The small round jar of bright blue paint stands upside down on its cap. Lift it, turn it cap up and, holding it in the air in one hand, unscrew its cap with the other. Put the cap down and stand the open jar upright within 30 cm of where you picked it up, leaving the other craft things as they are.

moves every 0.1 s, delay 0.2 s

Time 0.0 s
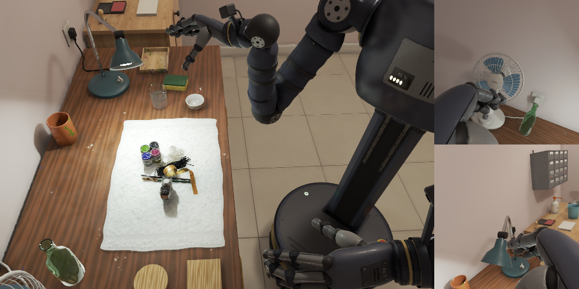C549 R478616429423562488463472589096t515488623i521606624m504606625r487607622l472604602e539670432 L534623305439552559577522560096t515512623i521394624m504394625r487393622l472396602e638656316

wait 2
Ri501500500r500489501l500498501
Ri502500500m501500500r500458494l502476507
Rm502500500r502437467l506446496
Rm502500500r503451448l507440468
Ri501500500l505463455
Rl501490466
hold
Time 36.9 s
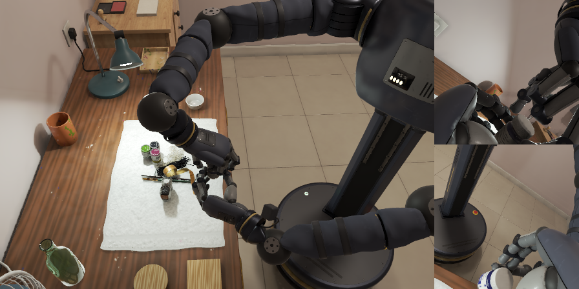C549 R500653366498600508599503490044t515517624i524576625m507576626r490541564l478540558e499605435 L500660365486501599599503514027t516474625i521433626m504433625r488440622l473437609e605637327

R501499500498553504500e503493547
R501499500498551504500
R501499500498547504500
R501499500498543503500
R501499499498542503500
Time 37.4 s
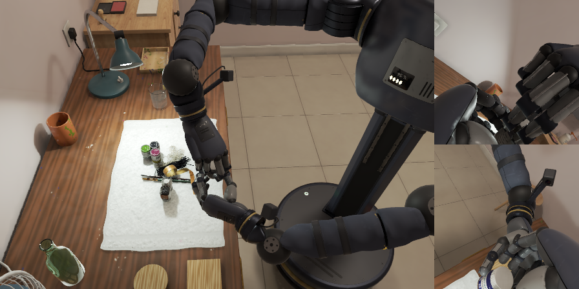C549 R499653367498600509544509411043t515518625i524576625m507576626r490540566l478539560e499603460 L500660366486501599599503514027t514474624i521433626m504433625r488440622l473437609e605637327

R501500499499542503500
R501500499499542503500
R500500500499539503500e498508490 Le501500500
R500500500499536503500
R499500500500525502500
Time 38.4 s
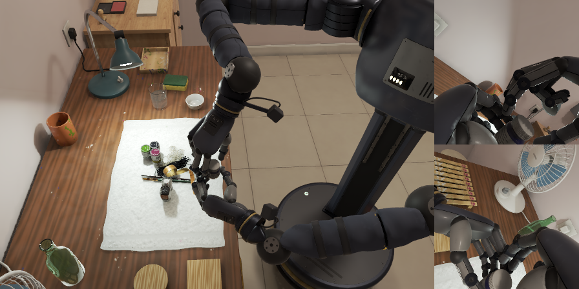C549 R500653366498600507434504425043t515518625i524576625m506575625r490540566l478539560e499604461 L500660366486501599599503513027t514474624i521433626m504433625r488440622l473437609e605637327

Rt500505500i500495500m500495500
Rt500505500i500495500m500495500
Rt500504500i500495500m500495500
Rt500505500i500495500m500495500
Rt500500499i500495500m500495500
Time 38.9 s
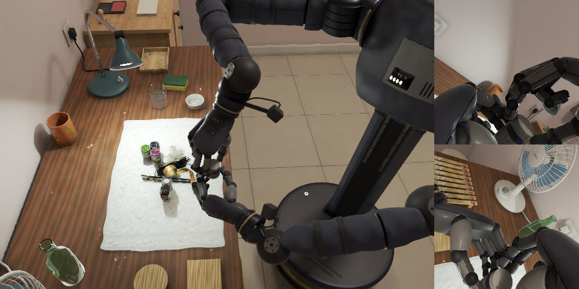C549 R500653366498600507434504425030t515524625i524569625m506569625r490540566l478539560e499604461 L500660366486501599599503514027t515474624i521433626m504433625r488440622l473437609e605637327

Rt500501500i500499500m500499500
Rt500508498i500497499m500498499l501500499
Rt501514497i499495498m500497498r500500497l501501497
Rt501517496i499493498m500494498
Rt501515496m500494498r500500497l501500497
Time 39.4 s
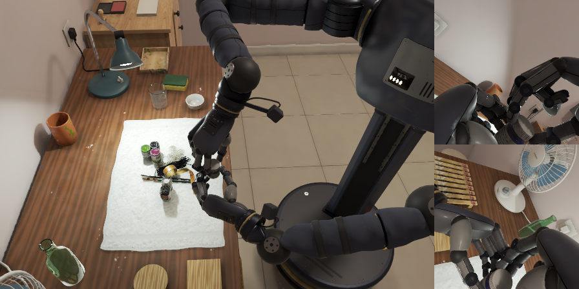C549 R500653366498600507434504425025t515525625i524565626m506565625r490540566l479539559e499604461 L500660366486501599599503514027t515475624i521433626m504433625r488440622l473437609e605637327

R500500500500491500500i499492498r500500497l500500498
R500500500501478499500l500500498
R500499500501468497500r500500497l500500498e503495514
R500499500500462497500
R500500500500459497500r500501497l500501498
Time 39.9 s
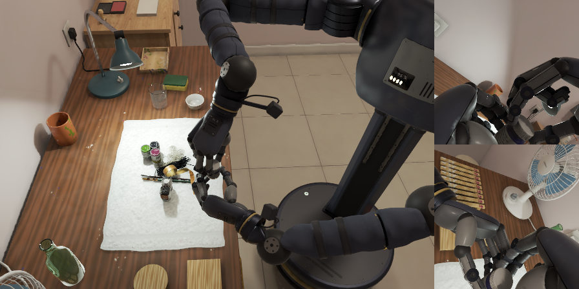C549 R500653366498600508447505416023t516527624i524565625m506565625r490540561l479540555e500604463 L500660365486501599599503514027t515475624i521433626m504433625r488440622l473437609e605637327

R500500500501458497500
R500499500500458497500
R500500500500456496500r500501499l500501498
R500500500501452496500e495505472
R500500500501448496500
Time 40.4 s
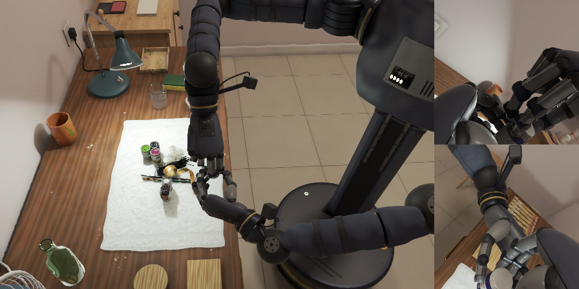C549 R500653367498600508520508402023t516527624i524565626m506565625r490541558l478540552e500604465 L500660366486501599599503514027t515475624i521433626m504433625r488440622l473437609e605637328

R500499499501446496500r499501499l500501500
R501500499501446497500e498499449
R501499500501446497500
R500498500501449497500e505496452
R500498500502457497500
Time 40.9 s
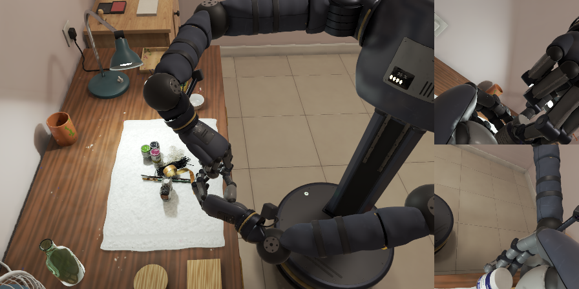C549 R500653366498600507592504462023t516527624i524565626m506565625r490542556l478542551e498606444 L500660366486501599599503514027t515475624i521433626m504433625r488440622l473437609e605638327

R500498501502469499500e505490472
R500498501501485500500
R500497500m500493497r500501499e500492495
hold
hold
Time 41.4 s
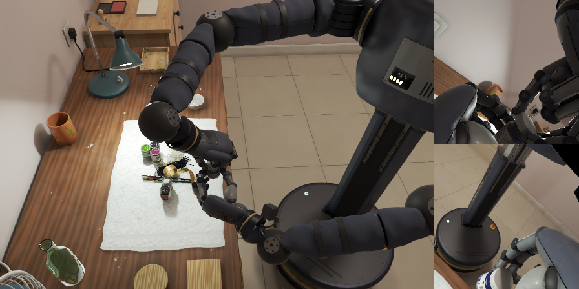C549 R500652366499600507596499528023t515527624i524565626m506565625r490542556l478542551e500603426 L500660365486501599599503514027t515475624i521433626m504433625r488440622l473437609e605637328

hold
R500498500
R500495500
R498492502500502500500
R496492505500506500500 L501500499
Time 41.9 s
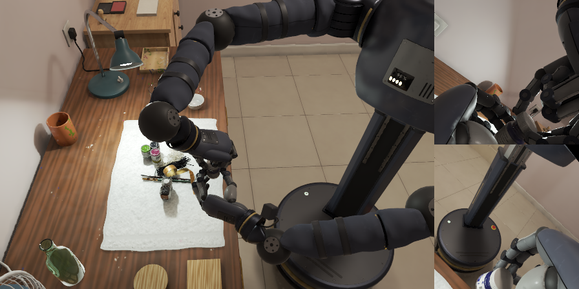C549 R500651366498600507596500528023t515527624i524565626m507565625r490543556l478542551e500602426 L500660366486501599599503514027t515475624i521433626m504433625r488440622l473437609e605638327

R491494512499512501500t503514497 L503499495499501500500
R486497518498517501500 L505499491498502499500
R482503523498523500500 L508499486496503499500
R481511524498526500500 L511499481495504499500
R484523521498527500500e499507540 L514499476494506499500
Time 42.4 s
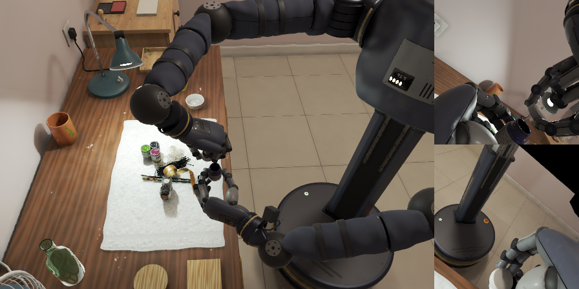C549 R496648371498600506599501511023t516527624i524565625m507565625r490543556l478542551e499601434 L501660363488503599599503512027t515475624i521433626m504433625r488440622l473437609e605637326

R489534515497528501500 L515498473494506499500
R494545508497528501500 L514498476495505499500
R497553504498529501500 L511499482496504499500
R500557501498530501500e505516524 L507499488497503499500
R502558499498531500500e506516521 L504499493498502500500
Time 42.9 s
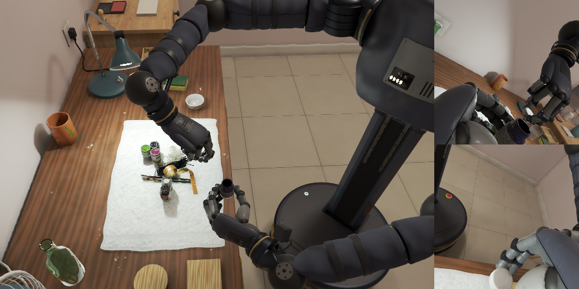C549 R488663380500600502592501460023t516527624i524565625m507565625r490543556l478542551e499607455 L509660351497513599600502503027t515475624i521433626m504433625r488440622l473437609e607631320

R504558497499533500500e506516517 L502500497
R505556496499532501500e505516511 L501500499
R504551497499526501500e504514505
R503546498499519501500
R502540498499511501500
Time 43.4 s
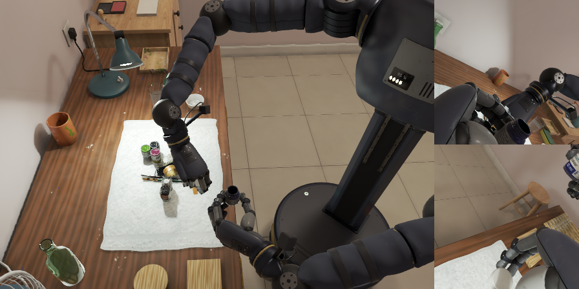C549 R489695380500600501553501415023t516527624i524565625m507565625r490543556l478542551e502616464 L511660347500516599600501500027t515475624i521433626m504433625r488440622l473437609e607630319

R501535499500505501500
R501527499
R501520500t500514496m499494498
R501513500499500500500
R501507500
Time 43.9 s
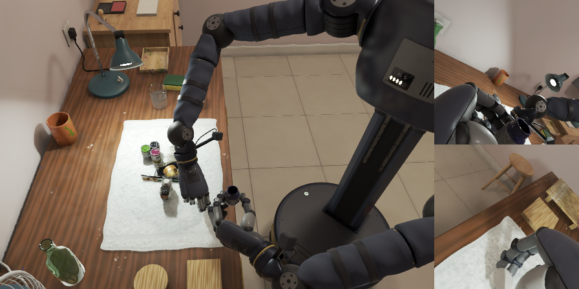C549 R490716379500600501535501406023t516527624i524565625m507565625r490543556l478542551e503625461 L511660347500516599600501500027t515475624i521433626m504433625r488440622l473437609e607630320

R500503499
Rt501510497i499494498m500495498
R500500500t501504499i500498499m500498499
Rt500499500i500501500m500501500
Rt500498500i500503500m500503500
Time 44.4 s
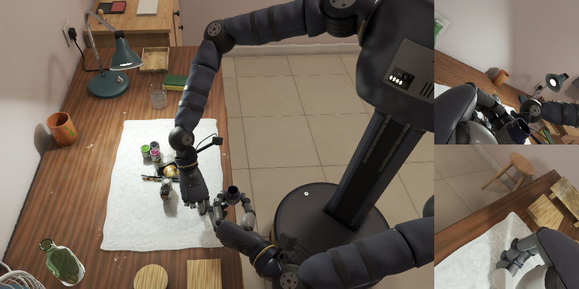C549 R490720379500600500535500406023t515527624i524565625m506565625r490543556l478542551e504627460 L511660347500516599600501500027t515475624i521433626m504433625r488440622l473437609e607630320

Rt500497500i500504500m500503500
Rt500496500i500505500m500504500
Rt500493500i500509500m500507500r500498504l501498503
Rt500493500i500506500r500499504l500499503
Rt500494500i499504500r500498507l500499504
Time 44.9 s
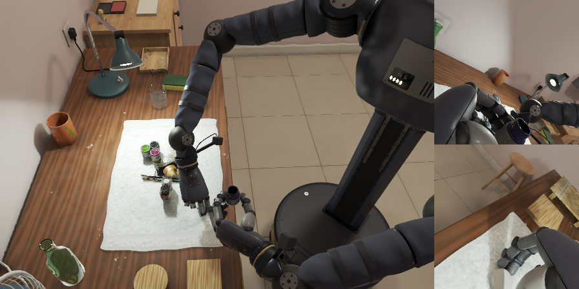C549 R490720379500600500535500406030t515524624i524569625m506568625r490543556l478542551e504627460 L511660347500516599600501500027t515475624i521433626m504433625r488440622l473437609e607630320

hold
Rt500494500i499505500m500504500r500500503l501498504
R501496500r500500502
R501492500t500499500i500505500r500500502l501499503
R500484500t500502500i501500500
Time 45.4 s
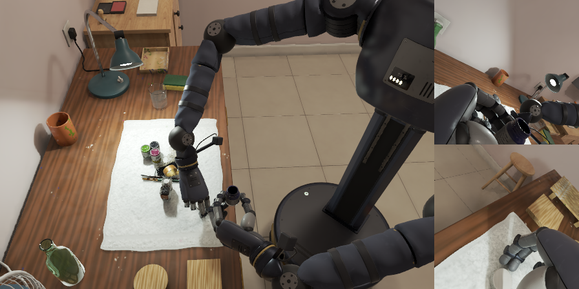C549 R490720379500600500535500406045t515516624i523576625m506575625r490540563l478540556e504627460 L511660347500516599600501500027t515475624i521433626m504433625r488440622l473437609e607630320

R500475500r500500501e496483506
R501464499500502498500i500498500
R502456497500503497500
R502450497501504496500
R501446497501505495500
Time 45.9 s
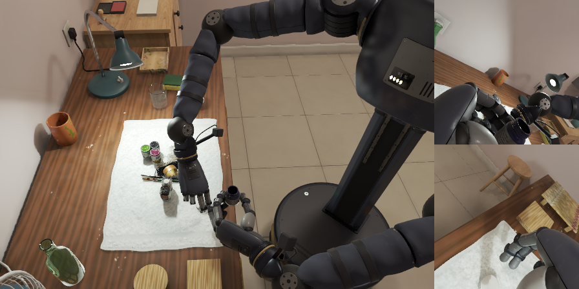C549 R490708379501600500533499406048t515515624i524578625m506578625r490540566l479539559e503620464 L511660347500516599600501500027t515475624i521433626m504433625r488440622l473437609e607630320

R502444496500505494500
R502444496500505494500e500479510
R502444496501505494500
R502444496501506493500
R503445495500506493500
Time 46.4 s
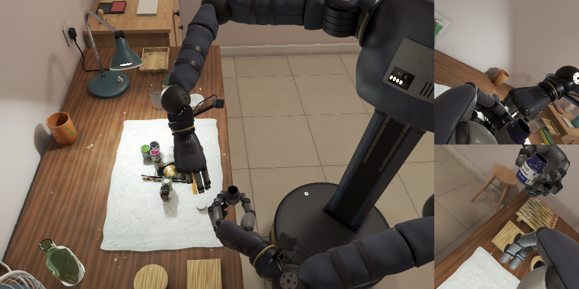C549 R491679377510600500525497403048t515515624i524578625m506578625r490540566l479539559e502609471 L511660347500516599600501500027t515475624i521433626m504433625r488440622l473437609e607630320

R504448494500506494500
R507457489500505494500
R511468483501505494500e496490490
R515482475501506494500e494492484
R519493469500506494500e494497480
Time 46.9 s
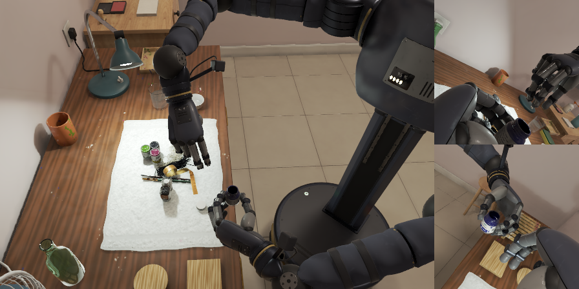C549 R494650373521598498513495401048t515515624i524578625m506578625r490540566l479539559e502602472 L511660347500516599600501500027t515475624i521433626m504433625r488440622l473437609e607630320

R522500467500505494500e494500477
R522502467500505494500
R519503470500505495500
R516503475500505496500
R512502483500503497500
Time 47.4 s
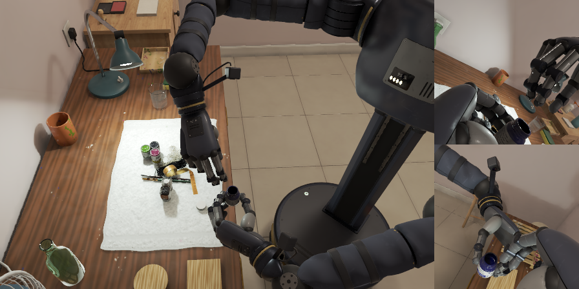C549 R505646357532595497502496400048t515515624i524578625m506578625r490540566l479539559e499600461 L511660347500516599600501500027t515475624i521433626m504433625r488440622l473437609e607630319

R507500490499502498500
R503500496
R501500499
hold
hold
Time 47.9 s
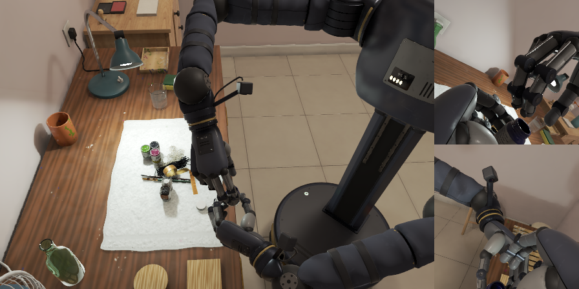C549 R510647348537593495497495400048t515515624i524578625m506578625r490540566l479539559e498601454 L511660347500516599600501500027t515475624i521433626m504433625r488440622l473437609e607630320

R500503501498500498500
R499508502496500496500
R498515503495501495500
R498519502495501495500
R500520501497500496500t500505500i500498500m500498500
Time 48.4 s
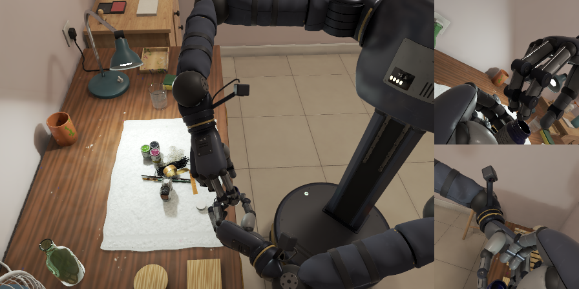C549 R510649348540591491496491400048t515515624i524578625m506578625r490540566l479539559e498603455 L511660347500516599600501500027t515475624i521433626m504433625r488440622l473437609e607630320

R502519500t500503500e500505499
R502514499t500505500i500498500e500502498
R501507499t500499500i500501500m500501500
Rt500499500i500499500m500500501
R500501501
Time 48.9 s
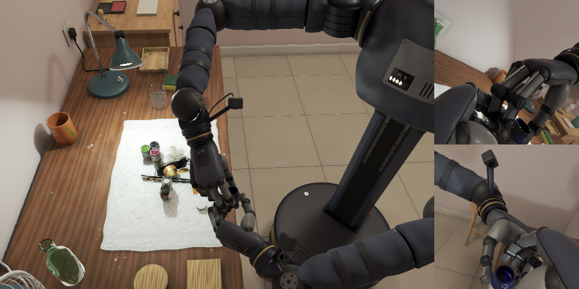C549 R510658348544589487495488401041t515520624i523576625m506576625r490540566l479539559e499608456 L511660347500516599600501500027t515475624i521433626m504433625r488440622l473437609e607630319

Rt500504500i500496500m500497500
Ri500496500m500495500
Rt500504500i500496500m500495500
Rt500504500i500496500m500495500 Lt501485497i501510498m500505498
Ri500496500m500495500
